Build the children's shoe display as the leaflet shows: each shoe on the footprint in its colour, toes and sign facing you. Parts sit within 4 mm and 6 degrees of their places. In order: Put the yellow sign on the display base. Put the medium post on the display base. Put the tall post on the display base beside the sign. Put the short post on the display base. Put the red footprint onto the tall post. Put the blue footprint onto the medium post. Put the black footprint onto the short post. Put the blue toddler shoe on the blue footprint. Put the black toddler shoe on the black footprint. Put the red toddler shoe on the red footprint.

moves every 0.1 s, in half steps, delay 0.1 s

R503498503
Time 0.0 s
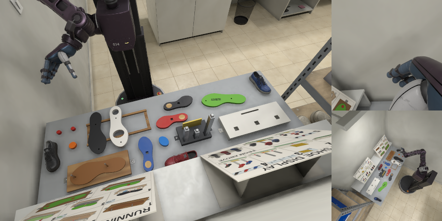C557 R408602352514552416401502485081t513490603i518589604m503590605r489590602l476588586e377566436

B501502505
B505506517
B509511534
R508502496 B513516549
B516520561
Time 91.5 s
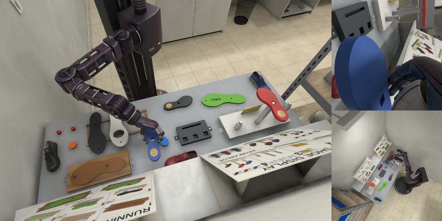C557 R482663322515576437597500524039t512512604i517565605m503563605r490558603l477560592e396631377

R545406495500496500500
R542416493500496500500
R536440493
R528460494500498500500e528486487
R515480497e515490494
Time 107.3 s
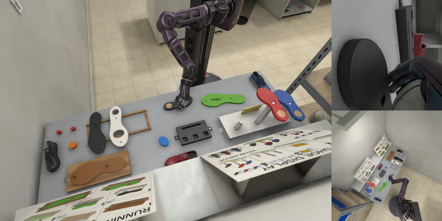C557 R510705395439577480532500405047t513510604i517571605m503567605r490568602l477570592e497625464

Rt500504500i500495500m500500501r500495500l500494500
Rt500499500i500495500m500501500r500495500l500495500
Rt500500499i501500500m500499500r500497500l500498500
Rt500505499i500498500m500497499
Rt501511499i500496500m500496499
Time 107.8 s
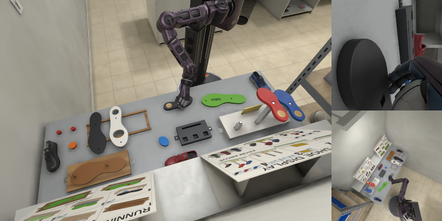C557 R510705395439577480532500405044t513510604i517567605m503566606r490561602l477562592e497625464

Rt501513499i500494500m500496499
hold
Rt500512499i500492499m500494499r500499500l500499500
hold
hold
R501480498t500508499i501495499m500496499
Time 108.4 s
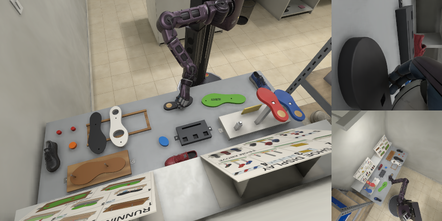C557 R510705395439577480532500405040t513513605i517567605m503565605r490560602l477562592e497625464

R504460498500498500500
R511446493500490500500
R521440486499480502500t500509499
R533438475499470502500t500510499i499495500
R544438468497462500500t500512498i499494499
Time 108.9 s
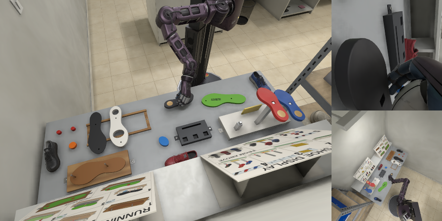C557 R512696394440577476538501408041t513512605i518567605m503565605r490560602l477562592e496620467

R550442463498458499500t501513498m501495499
R554444461500458500500i500493499
R557448461500460500500
R561454459499460502500t500512498
R562460458497460500500
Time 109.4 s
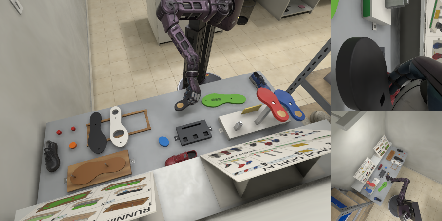C557 R525681383453576455569500428040t513513604i518567605m504565605r490560602l477562592e500608465

R565464457498458499500
R566470456500458500500
R568474457500460500500
R571482457500460500500
R572486455498460499500
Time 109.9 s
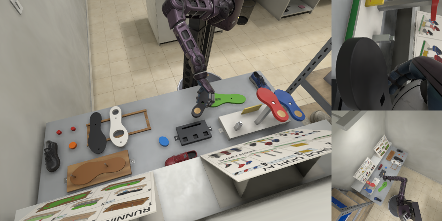C557 R542673372472576442590500457040t513513604i518567605m504565605r490560602l477562592e510600454

R574492457500458500500
R574498459500460500500
R573504461500460500500
R573508461498460499500
R574512462500458500500
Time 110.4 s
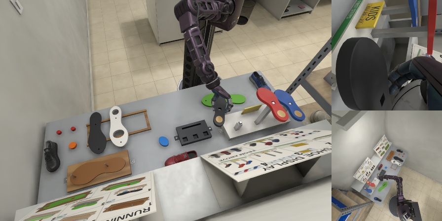C557 R559672361491576436599501487040t513513604i518567605m504565605r490560602l477562592e521599442

R574514465500460500500
R572516468500462500500
R564516472500464500500
R549512481501474498500
R536506488500482497500
